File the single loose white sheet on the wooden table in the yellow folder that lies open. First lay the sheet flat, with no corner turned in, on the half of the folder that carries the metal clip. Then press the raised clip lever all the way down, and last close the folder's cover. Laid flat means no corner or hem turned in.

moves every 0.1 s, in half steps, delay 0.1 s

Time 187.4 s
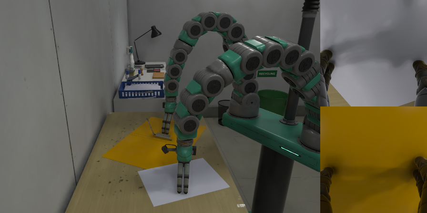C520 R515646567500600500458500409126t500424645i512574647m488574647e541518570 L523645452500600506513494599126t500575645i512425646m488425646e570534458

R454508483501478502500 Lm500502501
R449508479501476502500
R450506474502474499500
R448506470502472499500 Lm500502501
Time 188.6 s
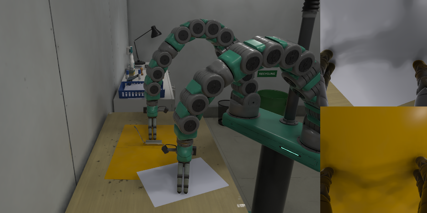C520 R491646553501600500501500400126t500424645i512575646m488574646e526524564 L523645452500600506513494599126t500575645i512426647m488427646e570534458

Rt500503502m500499501
Lm500501501
Ri500497501
R500498500
R500488500t500503501 L503504501m500501501
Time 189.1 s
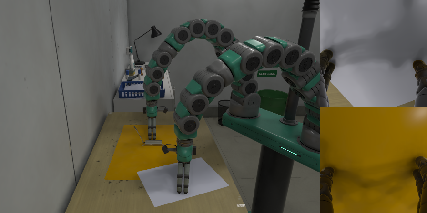C520 R490646553500600500502500400126t500425646i512575646m488574647e525525564 L523645452500600506513494599126t500575645i512426647m488427647e570534458

R500470500m500499500 L509504503503504498500
R501450502t500500499i500501500 L519504504503510498500
R505434511t500498499m500501500 L529504507502514499500
R510426525 L537504508503516501500
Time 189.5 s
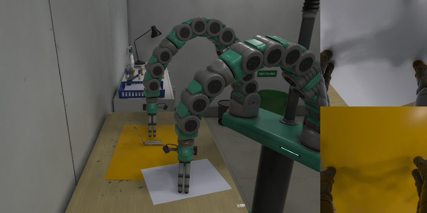C520 R490642553500600500502500400126t500428647i512572647m488573647e528521565 L524645453501600506516494599126t500575645i512426646m488425647e571533458

R520434550t500498499 L543504509504520499500
R528446573 L548504510503524498500
R533456587500502500500m500499500 L552504512503528498500m500504502
R536464591e546468563 L553504514503532498500i500504502m500505502
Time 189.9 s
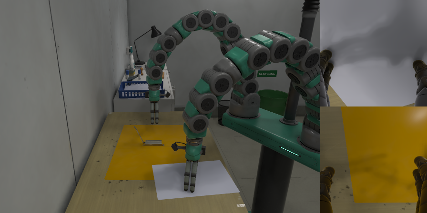C520 R493627560500600500502500400126t500425646i512574647m488575647e537510574 L532645454501600505529494596126t500575645i512425646m488424646e576530458

R538466593502502499500e546470563 L553504517503532498500
R538466593502502499500e545474566 L548502520503530498500i500506502m500506502
R538468593 L543502531503524498500i500506502m500506502
R538466593502502499500 L538504542503516498500m500506502
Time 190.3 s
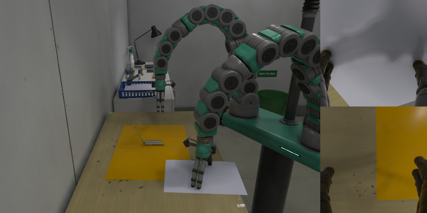C520 R502618582499600499501499400126t500425645i512574647m488573647e547504589 L544645458503600504551495586126t500575645i512425646m488425646e582526459

R538464593 L526504552503508498500
R536466591502502499500 L517504564
R533470587502502499500 L508502568i500505502
R530470582 L503502568
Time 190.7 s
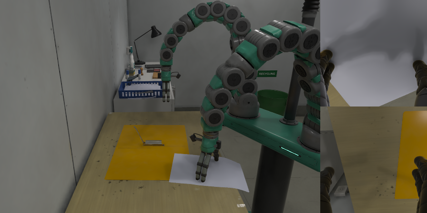C520 R509612599500600499500499400126t500425645i512574647m488574647e558499604 L550645466503600504558495582126t500575645i512426646m488425646e585524466

R527474571502502499500 L502502569
R524478559 L502504569
R517484546 L501504568
R514488534 L502504569m500504501
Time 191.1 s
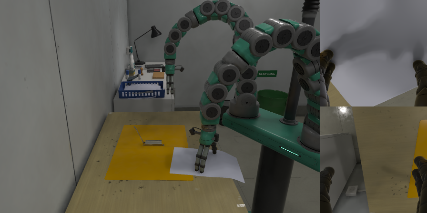C520 R516606617500600500498500400126t500425645i512574647m488574647e567497614 L551645482503600504558495582126t500575645i512427647m488427647e584523477

R508494519 L502504569
L502504569
L501504568
L500502570i500503502
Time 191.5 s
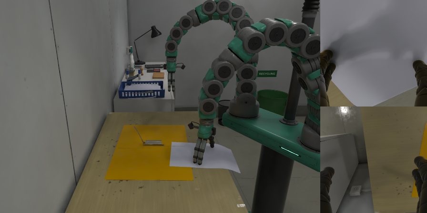C520 R518604622500600500498500400126t500425645i512574647m488574647e569497617 L551645494503600504557495582126t500575645i512427647m488428647e583522489

L500502570m500502501
L502504569505500497500i500503501
L502504569m500501501
L501502568e494506533
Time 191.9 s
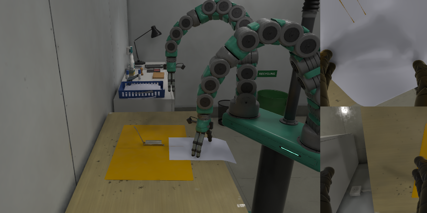C520 R518604622500600500498500400126t500425645i512574647m488574647e569497617 L551645509504600504557495582126t500575646i512425647m488427647e583523500

L499502569504498499500i500506502
L498502572504496499500
L497502573504496499500
L496502571505494497500
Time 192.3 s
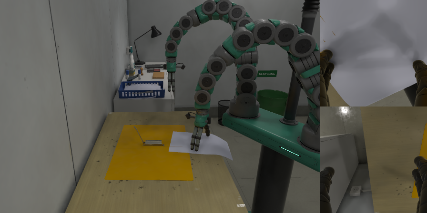C520 R518604622500600500498500400126t500425645i512574647m488574647e569497616 L551645525504600505556494583126t500575646i512426646m488425646e583523510

L498500567505494497500
L499500562504496499500m500504502
L499500554504496499500m500504501
L499500547
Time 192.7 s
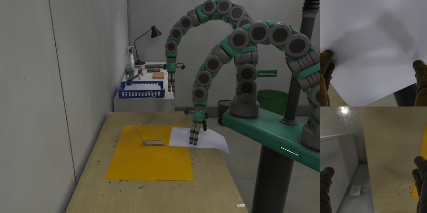C520 R518604622500600500498500400126t500425645i512574647m488574647e569497616 L551644538504600506553493585126t500575645i512427647m488426647e583524521

L499502537503496498500
L497502531i500502501
Li500502501m500501501
L497502507503500501500i500502501
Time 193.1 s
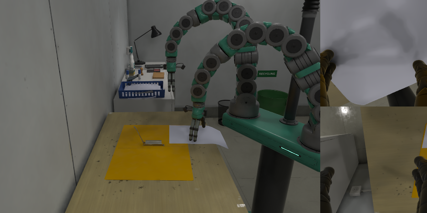C520 R518604622500600500498500400126t500425645i512574647m488574647e569497617 L551644546505600506550492586126t500575645i512427647m488428647e584525527

Lm500500501
Li500502501m500500499
L497500502
L497494502m500499500
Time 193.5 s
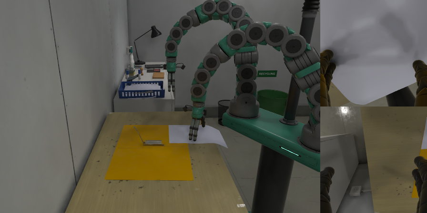C520 R518604622500600500498500400126t500425645i512574647m488574647e569497617 L551644547504600507550492586126t500575646i512427647m488427647e584525527

R501502497 L497482499i500502500m500499500
R502506482 L496462498i500500499m500499500
R502512464 L492446491i500498499
R504520449 L480450468500494500500i500497499
